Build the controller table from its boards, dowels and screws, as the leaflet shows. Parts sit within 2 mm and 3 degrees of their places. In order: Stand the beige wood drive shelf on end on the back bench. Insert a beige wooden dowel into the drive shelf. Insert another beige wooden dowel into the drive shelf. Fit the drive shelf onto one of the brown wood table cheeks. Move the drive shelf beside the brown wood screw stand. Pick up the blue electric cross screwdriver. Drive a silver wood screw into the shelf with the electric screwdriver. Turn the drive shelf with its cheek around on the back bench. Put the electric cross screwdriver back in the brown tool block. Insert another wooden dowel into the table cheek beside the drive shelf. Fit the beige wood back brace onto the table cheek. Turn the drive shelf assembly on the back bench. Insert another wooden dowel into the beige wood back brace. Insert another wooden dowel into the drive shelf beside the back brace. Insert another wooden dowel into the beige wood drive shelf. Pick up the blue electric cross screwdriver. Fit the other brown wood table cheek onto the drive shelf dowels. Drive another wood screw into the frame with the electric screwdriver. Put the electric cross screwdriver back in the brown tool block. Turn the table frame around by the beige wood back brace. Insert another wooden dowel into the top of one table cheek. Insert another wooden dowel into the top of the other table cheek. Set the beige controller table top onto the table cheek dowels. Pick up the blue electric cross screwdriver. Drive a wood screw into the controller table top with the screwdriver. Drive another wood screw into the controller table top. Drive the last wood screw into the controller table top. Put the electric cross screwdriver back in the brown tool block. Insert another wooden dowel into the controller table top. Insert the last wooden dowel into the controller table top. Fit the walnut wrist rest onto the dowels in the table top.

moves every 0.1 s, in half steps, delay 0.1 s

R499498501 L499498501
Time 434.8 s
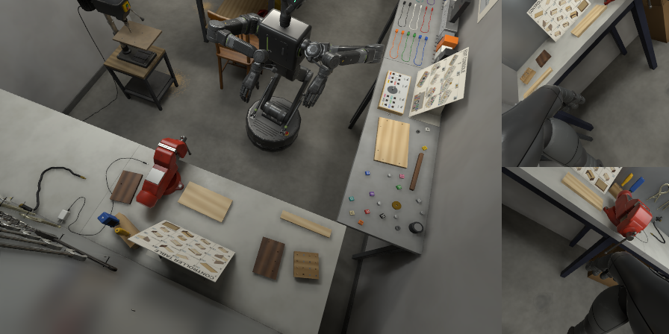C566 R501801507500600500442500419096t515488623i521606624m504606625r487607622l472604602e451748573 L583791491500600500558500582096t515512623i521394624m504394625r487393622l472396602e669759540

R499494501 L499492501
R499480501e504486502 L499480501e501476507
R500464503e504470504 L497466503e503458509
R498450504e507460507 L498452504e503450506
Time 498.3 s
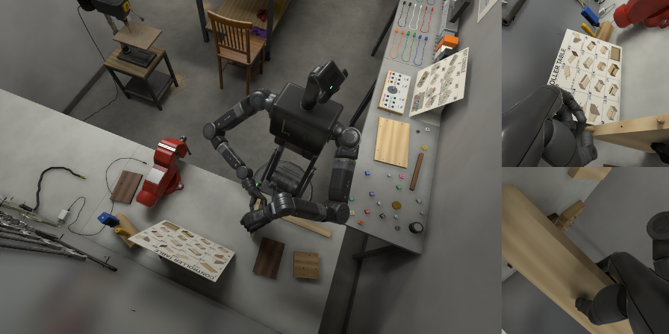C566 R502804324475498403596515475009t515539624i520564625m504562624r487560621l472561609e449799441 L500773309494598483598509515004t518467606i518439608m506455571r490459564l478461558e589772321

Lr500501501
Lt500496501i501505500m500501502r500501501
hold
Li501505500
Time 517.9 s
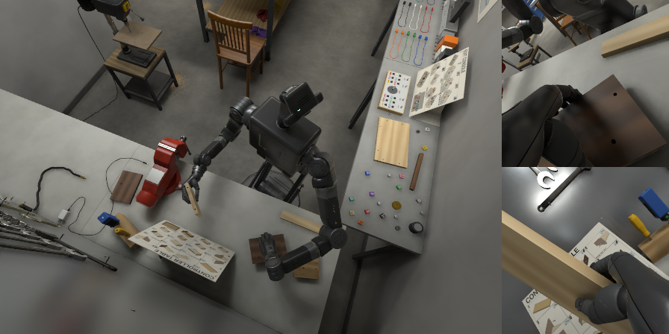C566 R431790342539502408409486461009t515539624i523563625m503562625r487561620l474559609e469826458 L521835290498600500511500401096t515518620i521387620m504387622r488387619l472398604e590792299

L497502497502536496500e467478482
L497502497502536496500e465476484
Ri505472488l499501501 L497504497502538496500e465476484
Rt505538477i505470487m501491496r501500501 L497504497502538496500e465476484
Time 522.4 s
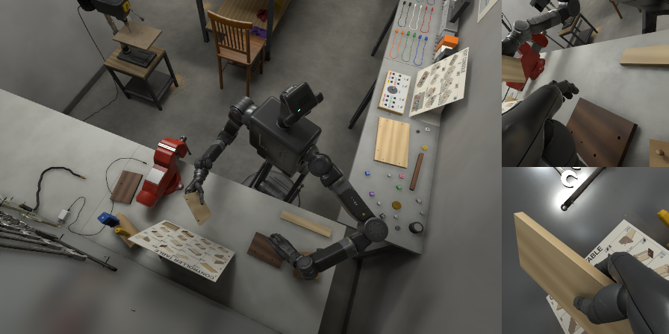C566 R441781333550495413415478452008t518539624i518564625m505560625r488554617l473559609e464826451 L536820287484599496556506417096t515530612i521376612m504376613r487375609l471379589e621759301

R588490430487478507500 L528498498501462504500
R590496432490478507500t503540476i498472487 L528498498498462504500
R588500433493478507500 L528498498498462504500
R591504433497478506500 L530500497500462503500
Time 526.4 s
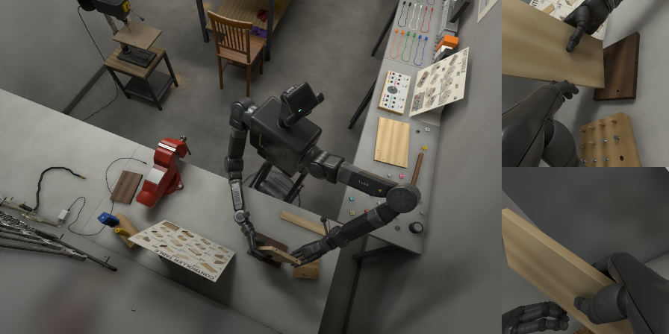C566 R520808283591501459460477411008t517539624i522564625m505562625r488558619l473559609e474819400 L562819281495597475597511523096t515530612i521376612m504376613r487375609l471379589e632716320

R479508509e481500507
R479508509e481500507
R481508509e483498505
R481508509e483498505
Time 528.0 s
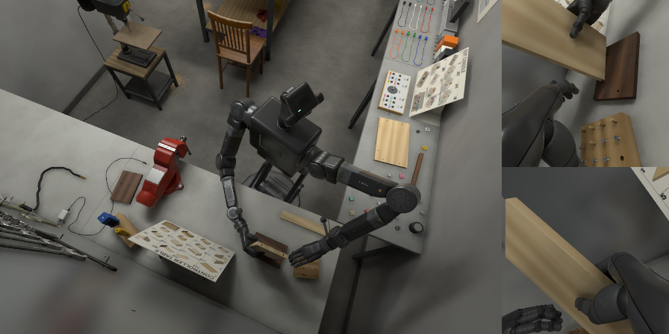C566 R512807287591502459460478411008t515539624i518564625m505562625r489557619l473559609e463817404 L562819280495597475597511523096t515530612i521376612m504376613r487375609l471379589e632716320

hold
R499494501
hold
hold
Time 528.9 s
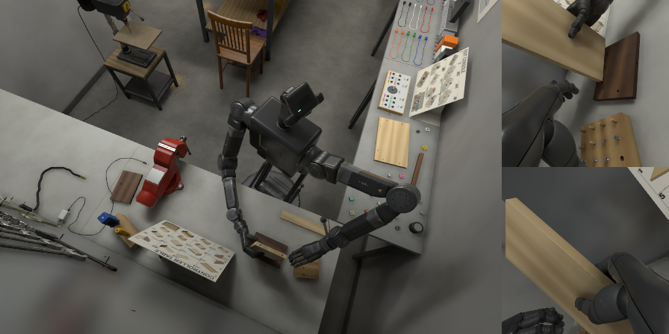C566 R511806286591496459459477412008t515539624i518564625m505562625r489557619l473559609e467819404 L562819280495597475597511523096t515530612i521376612m504376613r487375609l471379589e632716320

R497500497
R497498500r500495498
R497496503499502499500
hold
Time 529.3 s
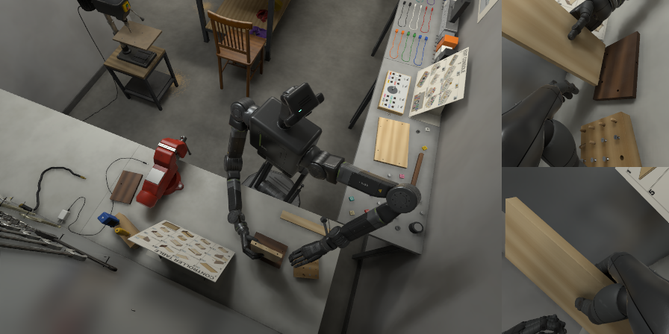C566 R511807285590487457455476414008t515539624i518564625m505562625r489557619l473559609e473820403 L562819280495597475597511523096t515530612i521376612m504376613r487375609l471379589e632716320

hold
hold
R500504500501498501500
R499510499503498503500
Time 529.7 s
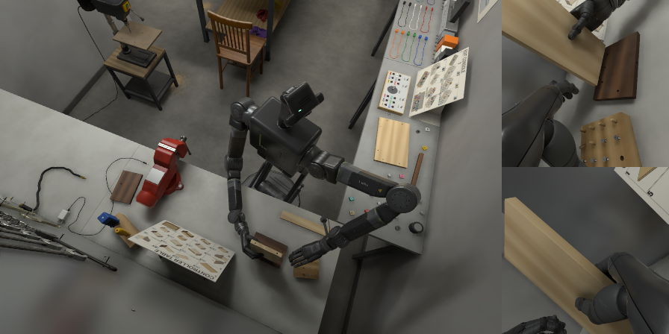C566 R511807285589486457455476414008t515539624i518564625m505562625r488558619l473559609e474820403 L562819280495597475597511523096t515530612i521376612m504376613r487375609l471379589e632716320

R497512500e490494495
R497508503e492496497
R497508503e497496497
R500506503e499498496
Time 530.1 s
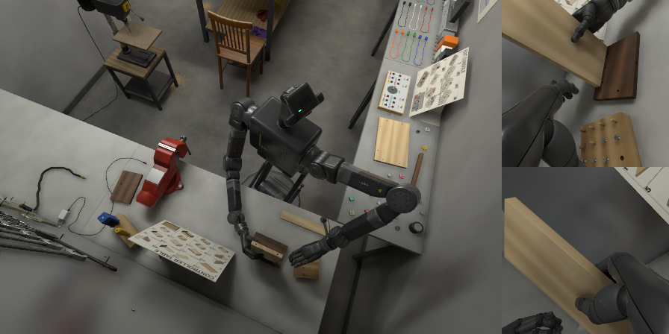C566 R511810285590488457456477414008t515539624i518564625m505562625r488558619l473559609e472819403 L562819280495597475597511523096t515530612i521376612m504376613r487375609l471379589e632716320

R500506500e499498496
R500508500e499498496
hold
R500506500 L497498500
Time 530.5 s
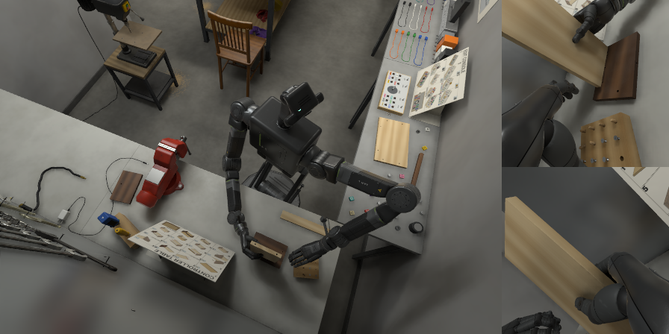C566 R511811285590488457456476414008t515539624i518564625m505562625r488558619l473559609e471819402 L562819281495597475597511523096t515530612i521376612m504376613r487375609l471379589e632716320

hold
hold
R499508501
R499512501
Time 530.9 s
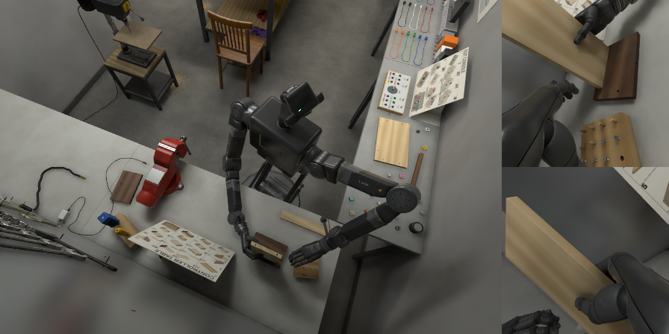C566 R511811285590488457456476414008t515539624i518564625m505562625r488558619l473559609e471819402 L562819280495597475597511523096t515530612i521376612m504376613r487375609l471379589e632716320

R499518501e499498496
R497522500e496498496
R497524500e497498497
R499526501e501500499
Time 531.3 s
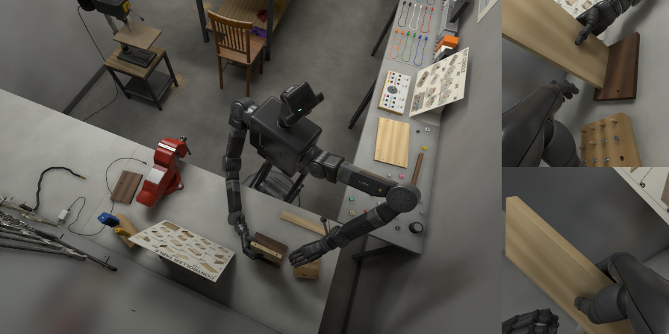C566 R511812285590487458456476414008t517540624i519564625m505562625r488558619l473559609e471819402 L562819281495597475597511523096t515530612i521376612m504376613r487375609l471379589e632716320

hold
hold
hold
R497514500t498538478
R499508501501500501500
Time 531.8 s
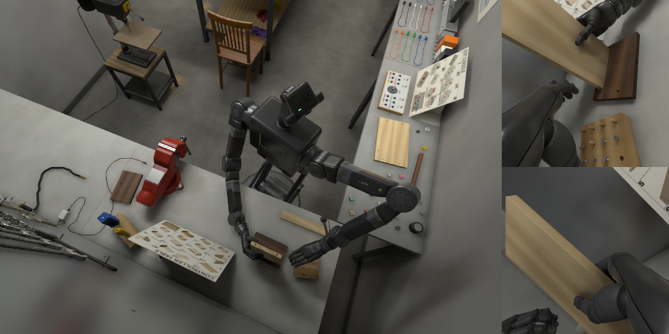C566 R511813285590487458456475414008t518540624i519564625m505562625r488558619l473559609e471818401 L562819281495597475597511523096t515530612i521376612m504376613r487375609l471379589e632716320

R499502501e490496498
R500498500500498500500t498530485i501477491m499495498r500496498e489494497
Rt499511496i501492498m500498499r500499499e493496496
Rt501500500i501501500m501501500r500501500l500501500
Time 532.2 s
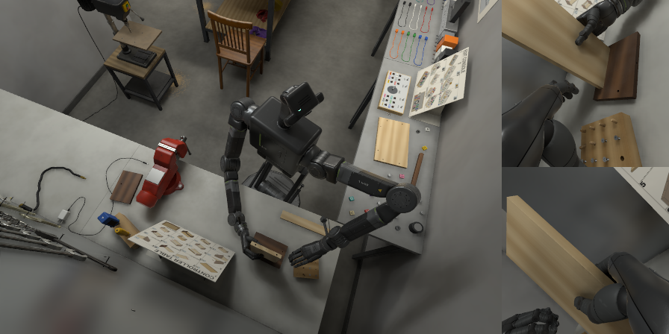C566 R511813285590487458456475414008t517540624i518564625m504562625r488557618l473559609e469818401 L562819280495597475597511523096t515530612i521376612m504376613r487375609l471379589e632716320

Rt501499500i500502500m501502500r500502500l500502500
Rt500499499i500502500m500502500r500502500l500503500
Rt499498499i500502500m500502500r500503500l500503500
Rt499493500i500505500m500505500r500506501l500507500
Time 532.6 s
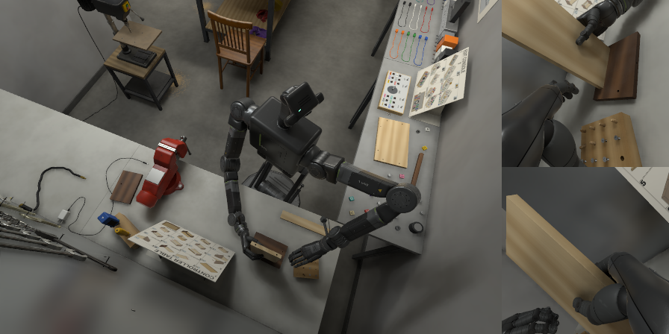C566 R511813285590487458456475414013t518537624i519567625m505564625r488560618l473562609e469818401 L562819280495597475597511523096t515530612i521376612m504376613r487375609l471379589e632716320

Rt498488500i501507500m500505500r500508502l500508500
Ri502504500m499502500r500506502
Rt498495500i502500500
Ri501497500r500501501
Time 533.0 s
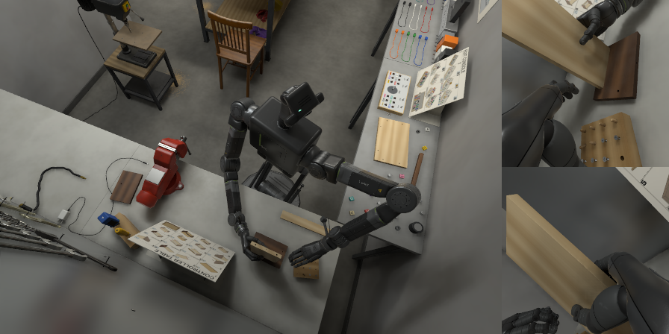C566 R511813285590487458456475414029t516526624i520573625m504569625r488568621l473570609e469818401 L562819280495597475597511523096t515530612i521376612m504376613r487375609l471379589e632716320

R499506501503500503500i501496500
R500516500508500506500i500496500
R500520500511500509500e477492499
R503522500512500510500
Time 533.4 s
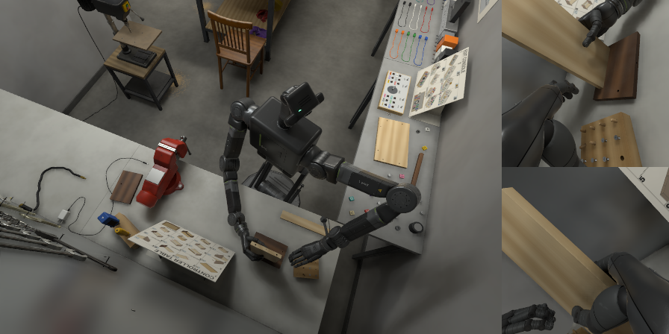C566 R511815285590491458457477413027t515526624i521569625m504568625r488568621l473570609e468817401 L562819280495597475597511523096t515530612i521376612m504376613r487375609l471379589e632716320

R503522500511500509500
R501518501510500507500
R499510501
hold
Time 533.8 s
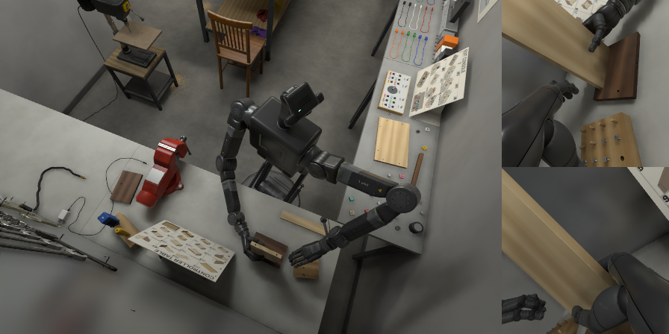C566 R512820284591500458458481411027t515526624i521568625m504568625r488568621l473570609e464816401 L562819280495597475597511523096t515530612i521376612m504376613r487375609l471379589e632716320

hold
Rt500502500i500497500m500497500r500498500l500497500
Rt500504500i500495500m500495500r500496500l500495500
Rm500495500r500496500
Rt500503500i500501500m500495500r500496500l500495500
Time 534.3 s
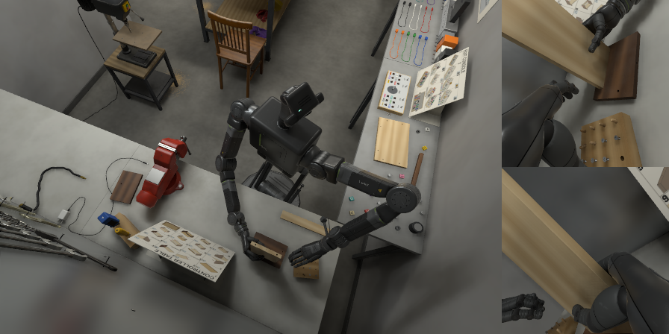C566 R512820284591500458459481411022t515529624i521566626m504565625r488566621l473567609e464816401 L562819280495597475597511523096t515530612i521376612m504376613r487375609l471379589e632716320

Rt500503501m500495500r500496500l500495500
Rm500499500r499496500l500495500
Rt500504500m500500499r499496500l500495500
Rt500506499r500496500l500495500
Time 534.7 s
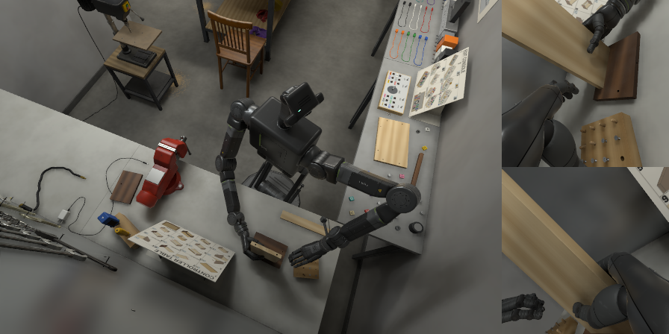C566 R512820284591500458458481411018t515532625i521567626m504563626r487561621l473561609e464816401 L562819280495597475597511523096t515530612i521376612m504376613r487375609l471379589e632716320

Rt500506500r500495500l500495500
Rr501500500l500495500
R500498503r500501500
Rt501516493i500490497m500495498r500500499l500506500
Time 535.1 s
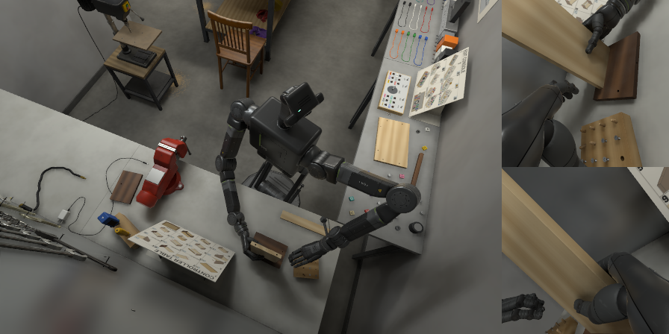C566 R512820284591500458459481411014t515537625i521567626m504563625r487559622l472555610e464816401 L562819280495597475597511523096t515530612i521376612m504376613r487375609l471379589e632716320

Rt504533483i500481494m501490496r500495498
R500498503500500500500t506542472i499475490m501486494r501492497l501504499
R499498501t505538477i499477491m501487495r501493497l500501500
Rt503531483i499480493m500489495r501494498l500498500
Rt504534480i500478492m500487495
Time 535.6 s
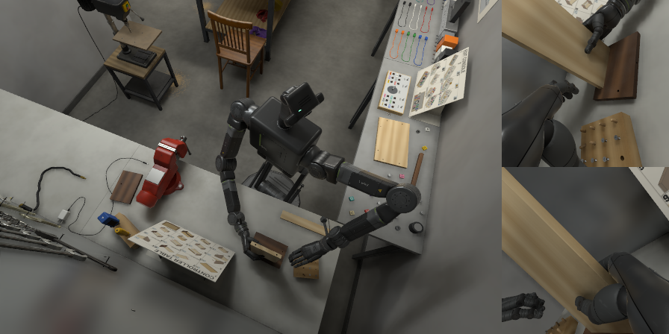C566 R512820284591500458459481411008t516541623i520565625m504563625r487559621l473561609e464816401 L562819280495597475597511523096t515530612i521376612m504376613r487375609l471379589e632716320

Rt505538476i500476491m501486494r501493498
Rt505540474i500475490r501493497
Rl500501500
R499486501t503534480i497479492m500489495r501494498
R499466501499498501500t501529485i497482494m500490496r500495498e490496498
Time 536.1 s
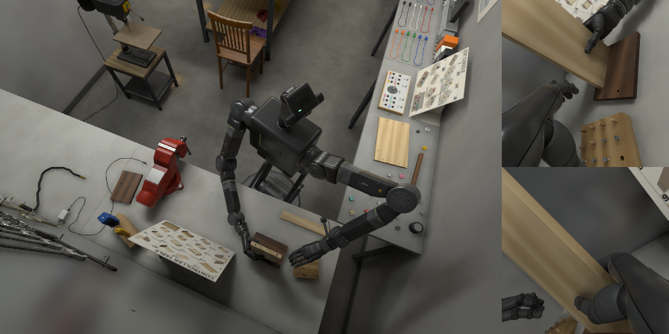C566 R512820284591500458458481411008t517540624i524565625m505562625r488559621l473559609e464816401 L562819280495597475597511523096t515530612i521376612m504376613r487375609l471379589e632716320

R493446504494498508500t503533482i497480493m500489496e479490498
R483438508487496518500t505537478i498479492m501488495r501493497l500499500e466482499
R474440511484494526500t506541474i499476490m501487494e459478497
R473446512481494529500
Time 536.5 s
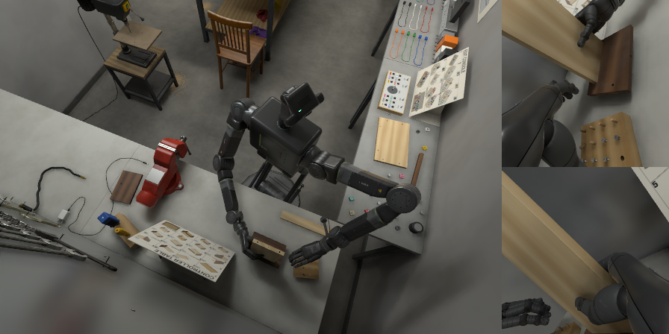C566 R511812285591505459461474411008t516540624i520565625m504562625r487559621l473560609e459814402 L562819280495597475597511523096t515530612i521376612m504376613r487375609l471379589e632716320

R470450512481494532500
R467452515479496533500r500494498l500501500
R467454518479496533500
R467456518479496533500
